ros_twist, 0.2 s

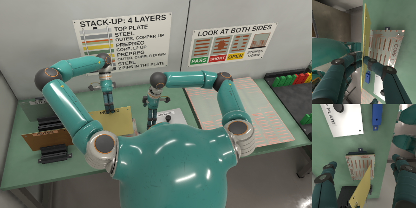R 341 50 186, -1 18 -98, -100 -8 -1, 126, tips 0 -75 146, 12 74 147, -12 74 147. L 367 230 221, -59 -4 -80, 80 7 -59, 0, tips 0 6 145, 12 -8 147, -12 -8 147. Base. Camera -394 135 1115, 65 -11 -75, -13 -99 3

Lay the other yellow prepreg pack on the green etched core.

right_twist: {linear: {x: 0.000, y: 0.000, z: 0.000}, angular: {x: 0.00, y: 0.00, z: 0.00}}
right_gripper: {position: 0.126}
right_thumb: {thumb_x: 0.000, thumb_y: 0.000, thumb_z: 0.000}
right_index: {index_x: 0.000, index_y: 0.000, index_z: 0.000}
right_middle: {middle_x: 0.000, middle_y: 0.000, middle_z: 0.000}
left_twist: {linear: {x: -0.008, y: -0.080, z: -0.127}, angular: {x: -0.07, y: 0.94, z: -0.01}}
left_gripper: {position: 0.000}
left_thumb: {thumb_x: 0.000, thumb_y: 0.000, thumb_z: 0.000}
left_index: {index_x: 0.000, index_y: 0.000, index_z: 0.000}
left_middle: {middle_x: 0.000, middle_y: 0.000, middle_z: 0.000}
cmd_vel: {linear: {x: 0.000, y: 0.000}, angular: {z: 0.00}}
